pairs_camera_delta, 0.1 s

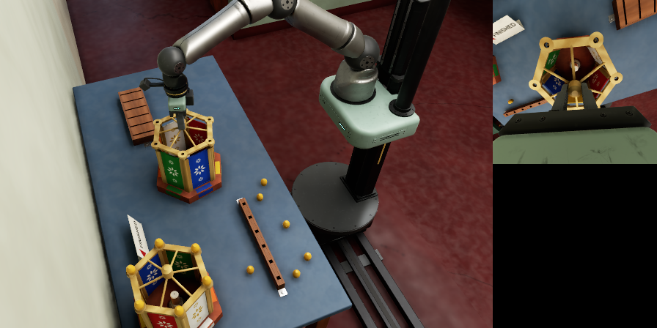R -197 -129 1344, 0 65 76, -7 -76 65, 25. Camera 1202, 0 -64 -76

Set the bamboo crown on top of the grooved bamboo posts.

position x=+0 y=+3 z=+4 grip=-25
